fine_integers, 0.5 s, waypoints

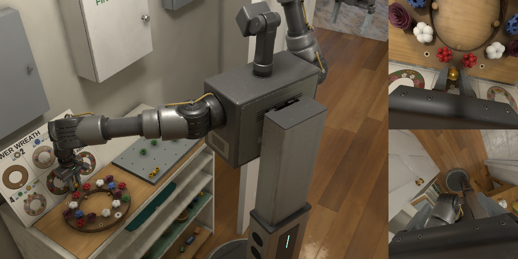R 30 -372 1486, 2 11 -99, -100 -7 -3, 110. L 460 602 900, 0 0 -100, -37 93 0, 25. Base. Camera -736 764 2031, 67 -42 -62, -55 -83 -3
2951,-37225,148619,-22297,20804,908,11000,46028,60199,90010,5919,-30852,-44,2538,0,0,0

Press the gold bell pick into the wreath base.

2923,-37301,148639,-22297,20804,909,11000,46058,60238,88664,5924,-30871,-30,19,2,1,-6
